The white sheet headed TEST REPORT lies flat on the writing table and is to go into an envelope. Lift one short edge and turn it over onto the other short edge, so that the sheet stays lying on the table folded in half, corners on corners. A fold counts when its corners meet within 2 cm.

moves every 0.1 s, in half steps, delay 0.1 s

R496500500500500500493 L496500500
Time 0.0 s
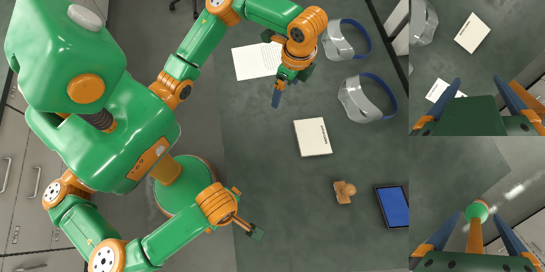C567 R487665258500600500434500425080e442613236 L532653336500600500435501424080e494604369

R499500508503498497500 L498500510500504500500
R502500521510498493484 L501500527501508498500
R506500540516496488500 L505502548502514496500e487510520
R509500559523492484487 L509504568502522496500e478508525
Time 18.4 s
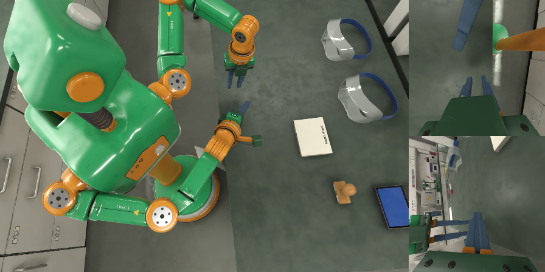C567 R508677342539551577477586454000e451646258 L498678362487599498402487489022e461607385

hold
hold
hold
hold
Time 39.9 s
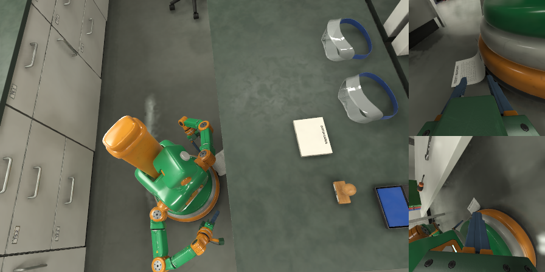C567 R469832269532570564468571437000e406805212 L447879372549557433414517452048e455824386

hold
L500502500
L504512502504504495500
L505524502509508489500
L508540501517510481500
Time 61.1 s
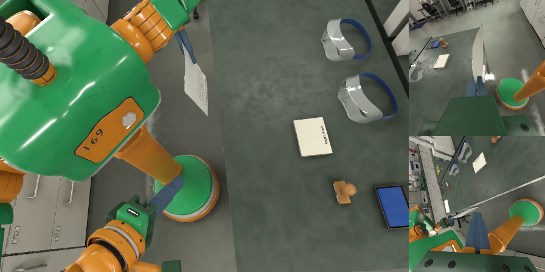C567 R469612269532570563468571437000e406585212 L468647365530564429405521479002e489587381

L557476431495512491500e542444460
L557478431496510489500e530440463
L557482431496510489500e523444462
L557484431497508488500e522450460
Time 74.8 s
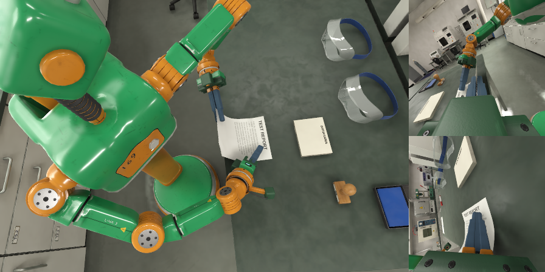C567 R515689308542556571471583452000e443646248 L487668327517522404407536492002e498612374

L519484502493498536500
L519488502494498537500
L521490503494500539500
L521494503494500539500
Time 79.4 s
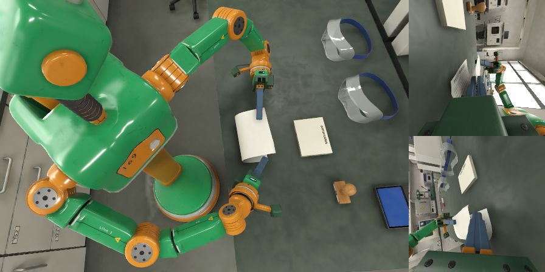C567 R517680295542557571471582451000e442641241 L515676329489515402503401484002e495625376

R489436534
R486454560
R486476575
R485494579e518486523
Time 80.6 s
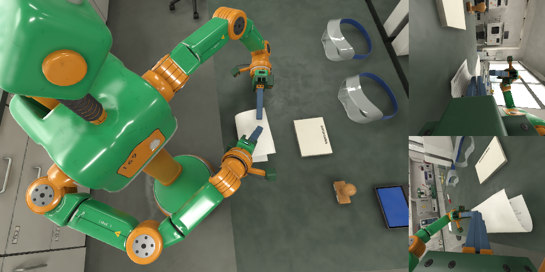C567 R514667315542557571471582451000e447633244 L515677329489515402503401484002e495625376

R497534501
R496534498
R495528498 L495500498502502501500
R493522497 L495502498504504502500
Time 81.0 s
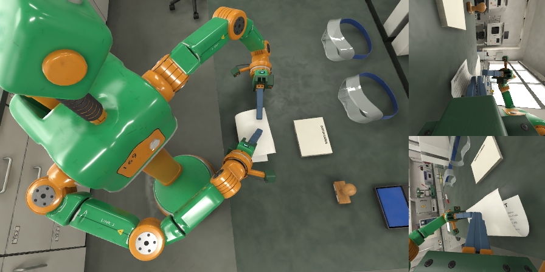C567 R514673315542557571471582451000e447637245 L515677330489515402503401484002e495625376

R488518497 L490508498508506501500
R484520497 L486514496514508504500
R482522496 L485520493519510506500
R483526494 L487522494522508505500
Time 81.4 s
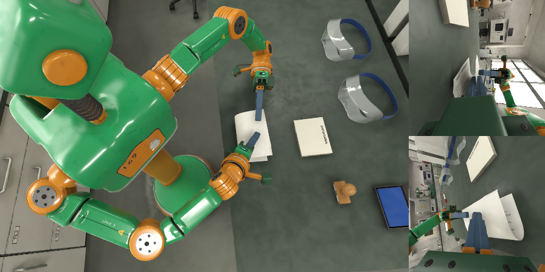C567 R513679315542557571471582451000e445640244 L513678329485520403505402479002e496624376

R486528496 L491522496523504504500
R492528499 L494520499520500505500
R494526499 L497516501516500503500
R496524500 L499512502513500501500
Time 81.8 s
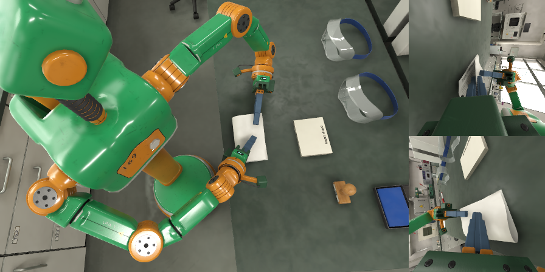C567 R510685314542557571471582451000e443643244 L512683328480534408507407464002e499620373

R496522500500502500500 L498506499509500500500
R498518499 L496502498
R498510499 L496500498503500499500
R498504499
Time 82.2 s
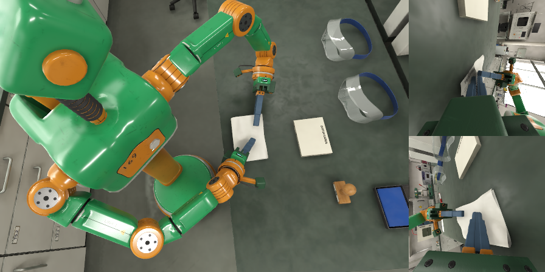C567 R510689314542557571470582451000e442646245 L513685328480540410508409458002e500618372

hold
hold
L497498501500500500511
hold
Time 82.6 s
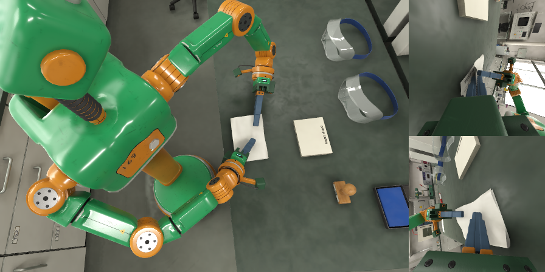C567 R510689314542557571471582451000e442646246 L512685328480540411507410458002e500617372

hold
hold
L498500499500500500504
L497498501
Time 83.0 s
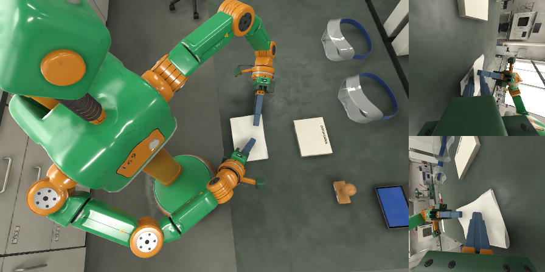C567 R510689314542557571471582452000e442646246 L512685328480540411507410458013e500617372

L498494505
L500494515
L502498529
L500500548
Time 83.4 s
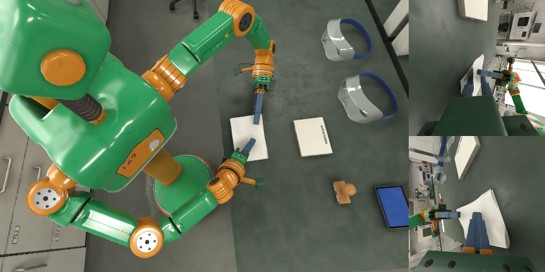C567 R510689314542557571471582452000e442646246 L512684330480540411508410458017e500617372

L495496561503498499503
L479486552510496498500
L463478534517496497496
L452474509521496496500
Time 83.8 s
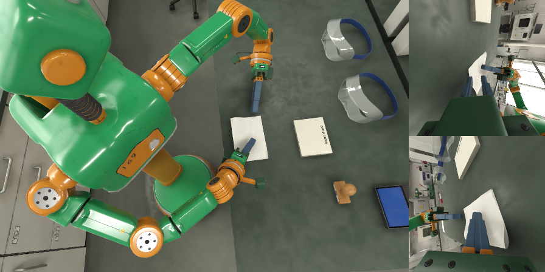C567 R510689314542557571471582452000e442646246 L512684340481542411507410456020e500617372

L447474487523494497494
L448480466521496498500e515432441
L451486452518500499497
L457494444517502501500
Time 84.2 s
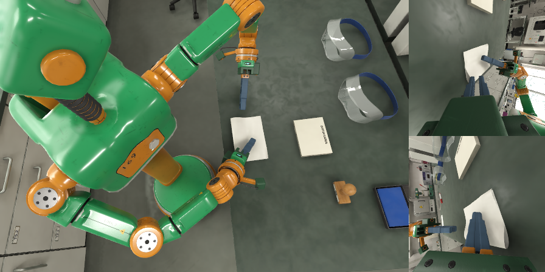C567 R510689314542557571471582452000e442646246 L502678339487557418507419442009e504601361

L463496440514502502495
L473500448510502502500
L482502461505502502500
L489502480
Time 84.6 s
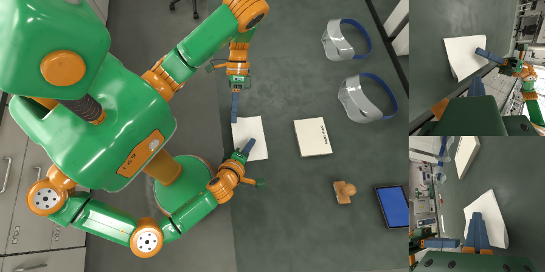C567 R510689314542557571471582452000e442646246 L495678328487565425507425434000e504593352

L494500493
hold
hold
L499504467502504490500e491486500
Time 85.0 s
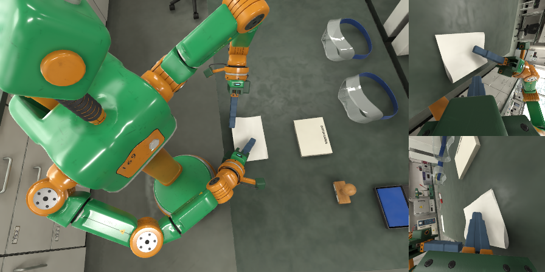C567 R510689314542557571471582452000e442646246 L494678325486565426507426433000e504592351

L501508435506506483500e480476511
L502510422505508480500e476480524
L502514426504508482500e483498538
L502522446e496520538
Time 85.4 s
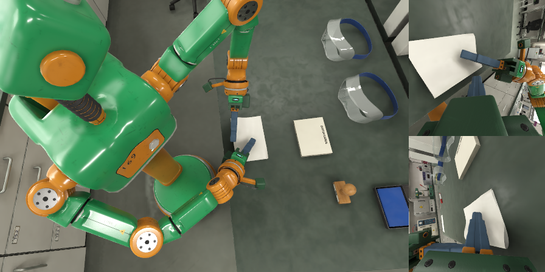C567 R510689314542557571471582452000e442646246 L495680312491569428496427431000e501588353

L499528469502502496500
L495532487
L492530494
L492526499
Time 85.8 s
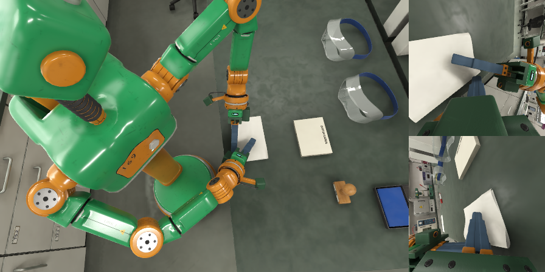C567 R510689314542557571471582452000e442646246 L495686306492569429493428431000e501594360

L492522499
L494514499
L495506502
L498490505
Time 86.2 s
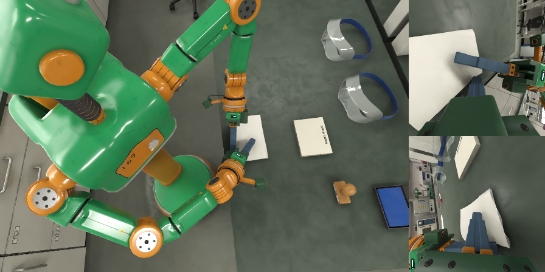C567 R510689314542557571471582451000e442646246 L494689306493569428492428432000e502599363

L500472515
L504462541
L505466568500498500500
L502482580
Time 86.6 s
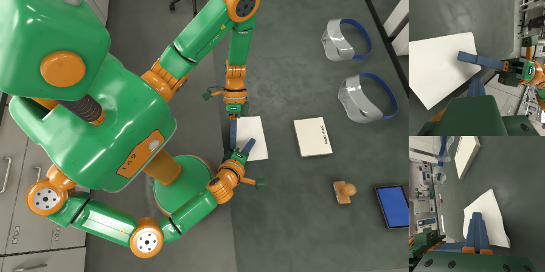C567 R510689314542557571471582452000e442646246 L495684312492570429492428431000e500592359

L496502577
L492516553
L490524526
L492528507
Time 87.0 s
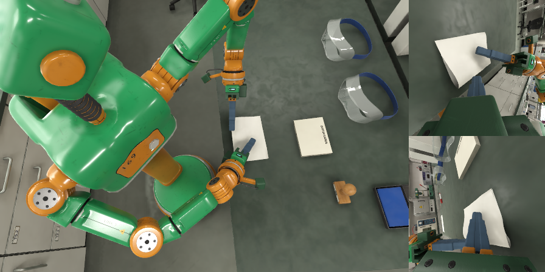C567 R510689314542557571471582451000e442646246 L494683325493569428493428431000e500592360

R498502499 L491526500
R498492499 L491522500
R496480498 L493520501
R493466492 L494512499
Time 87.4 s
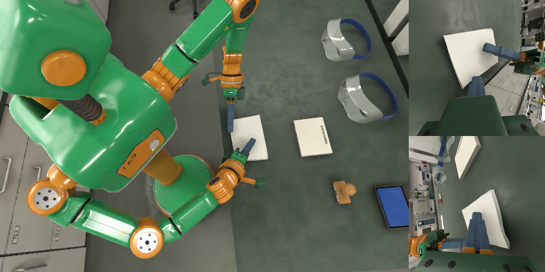C567 R510688314542557570470582451000e443646245 L493689326492569428493428431000e501597363

R489464486
R492476490
R497492497 L497512501
hold
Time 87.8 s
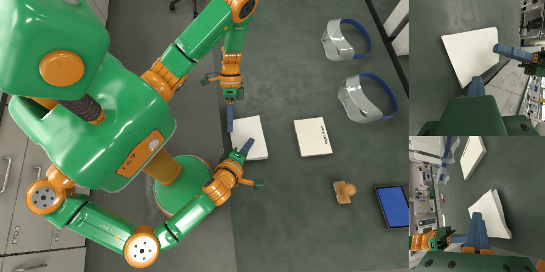C567 R509683312542557570470582451000e442642241 L493689326493569428492427432000e501598364

hold
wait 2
R500500500
R502500501
hold
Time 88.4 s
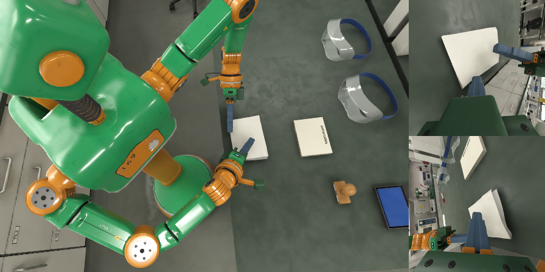C567 R509683312542557570470582451000e443642241 L493689326493569428492427432000e501598364

hold
hold
R495486491500500500510 L497494501
R491470481500500500527 L498474505504500502527
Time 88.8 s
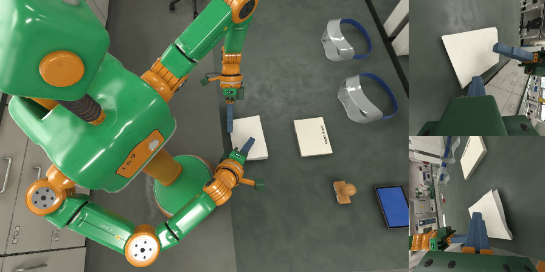C567 R509683312542557570470582451000e443642242 L493689326493569428492427432000e501598364

R488452468497498501500 L499446517499500502500
R481442459497498501522 L499428537496500500540
R480438452495500502500 L499424552494500499532
R483442446495500502522 L501430562491500500532
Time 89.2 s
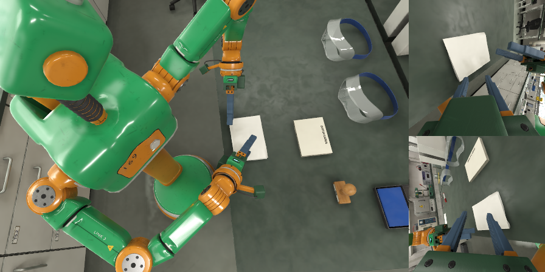C567 R508674306542558570470581450046e441637235 L493679330492569428493427432040e499590359

R486448439494500504500 L506440570489500500500
R488456438494498504513 L506452575488500501509
R491466448494498504500 L504466565
R494478460 L500478548493500501500
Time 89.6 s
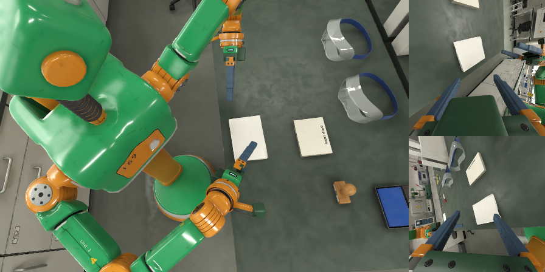C567 R505662294540562567468578446080e437629228 L494666344492564424493423436080e497588360

R495488476 L499488526
hold
hold
hold
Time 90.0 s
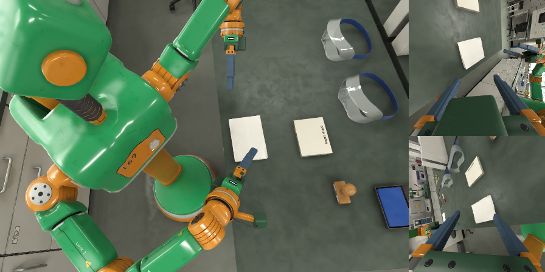C567 R504659288539564566468577445080e435627226 L495663351492562422494421439080e496590363

hold
hold
R496500500
L497500501
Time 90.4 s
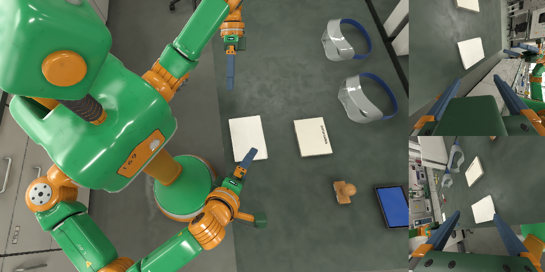C567 R504659288539564566468577445080e435627226 L495663351492562422494421439080e496590363

hold
R496500500
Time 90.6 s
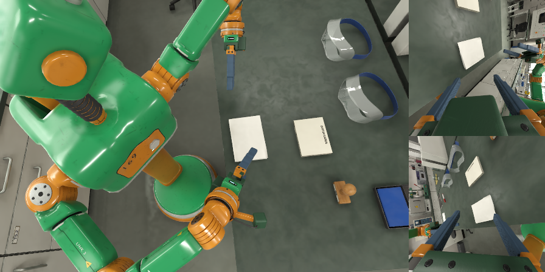C567 R504659288539564566468577445080e435627226 L495663351492562422494421439080e496590363

L498500499
hold
hold
hold
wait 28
done
